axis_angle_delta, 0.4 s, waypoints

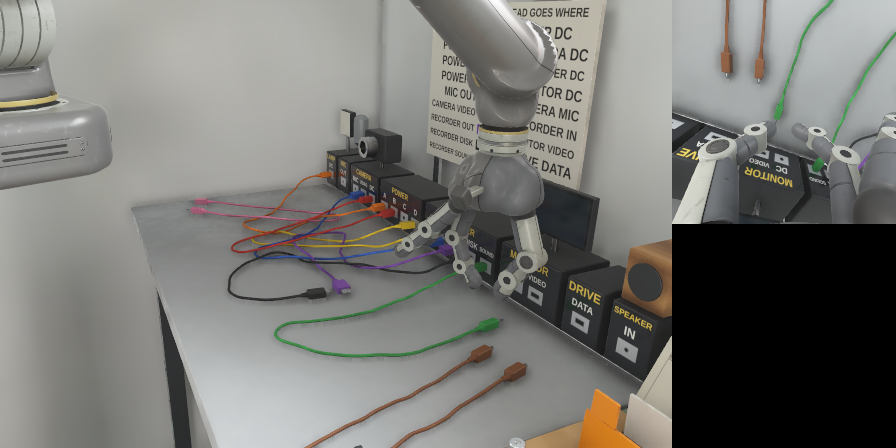R 512 -421 933, 2 2 -100, -7 100 2, 20, tips 0 -22 176, 30 125 157, 0 21 178, -30 125 157. Base. Camera -112 -824 1267, 62 71 -34, 75 -66 0

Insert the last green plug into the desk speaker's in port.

position: -1.1 -0.6 -5.3; rotation: 0.01 0.52 -0.85 2.8; gripper: 2.0; thumb: 0.0 0.0 0.0; index: 0.0 0.0 0.0; middle: 0.0 0.0 0.0; ring: 0.0 0.0 0.0
base: 0.0 0.0 0.0
